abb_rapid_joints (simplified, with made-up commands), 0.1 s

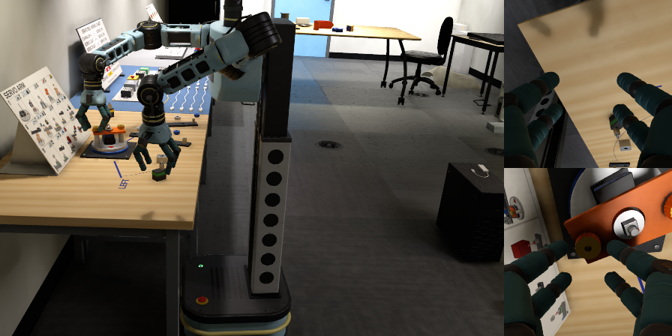R joints 90 12 -104 72 -83 72 68, 526 -7 99, 1 8 -100, -99 17 0, 35, tips 19 -26 131, 19 26 131, -19 26 131, -19 -25 131. L joints 30 120 -55 123 114 -62 163, 280 438 136, -6 -17 -98, 94 -34 0, 54, tips 19 35 131, 19 -35 131, -19 -35 131, -19 35 131. Torso joints 705. Base. Camera 201 1788 674, -12 -92 -37, -99 11 6
T_ROB_R: MoveAbsJ [90.4,11.9,-104.5,71.6,-83.2,71.9,68.1], v10, fine, tool0;
T_ROB_R: g_MoveTo 35.4;
T_ROB_R: Set_thumb [19.0,-26.0,130.7];
T_ROB_R: Set_index [18.6,25.6,131.1];
T_ROB_R: Set_middle [-18.6,25.5,131.0];
T_ROB_R: Set_ring [-18.6,-25.5,130.9];
T_ROB_L: MoveAbsJ [30.2,120.4,-55.2,123.2,114.0,-61.6,162.6], v10, fine, tool0;
T_ROB_L: g_MoveTo 54.2;
T_ROB_L: Set_thumb [18.6,35.2,131.3];
T_ROB_L: Set_index [18.6,-35.2,131.4];
T_ROB_L: Set_middle [-18.6,-35.2,131.4];
T_ROB_L: Set_ring [-18.6,35.2,131.4];
Set_torso [705.4];
Set_base [0.0,0.0,0.0];

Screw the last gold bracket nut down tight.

T_ROB_R: MoveAbsJ [90.3,12.0,-104.5,71.5,-83.3,71.8,68.1], v20, fine, tool0;
T_ROB_R: g_MoveTo 33.2;
T_ROB_R: Set_thumb [19.0,-24.0,130.7];
T_ROB_R: Set_index [18.6,23.2,131.1];
T_ROB_R: Set_middle [-18.6,23.1,131.0];
T_ROB_R: Set_ring [-18.6,-23.0,130.9];
T_ROB_L: g_MoveTo 54.3;
T_ROB_L: Set_thumb [18.6,34.6,131.5];
T_ROB_L: Set_index [18.6,-35.3,131.5];
T_ROB_L: Set_middle [-18.6,-35.3,131.5];
T_ROB_L: Set_ring [-18.6,35.3,131.5];
Set_base [0.0,-0.2,0.0];
